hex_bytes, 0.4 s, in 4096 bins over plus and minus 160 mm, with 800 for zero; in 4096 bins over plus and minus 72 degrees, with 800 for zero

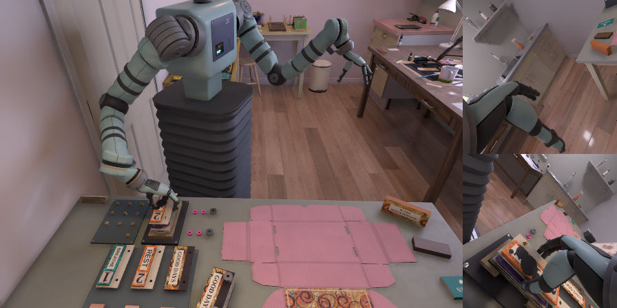R -226 629 639, 1 100 1, 100 -1 -5, 54, tips 13 7 104, 20 73 106, 5 73 105. L 457 403 1066, 0 100 0, -92 0 40, 81, tips 13 10 103, 18 -89 104, 3 -90 105. Base. Camera 1519, -1 57 82, 100 3 0

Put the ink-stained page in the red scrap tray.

7FE8037918007FC80084C800800800800800800800800800800800800800800800000800800800800800800800800800800800800
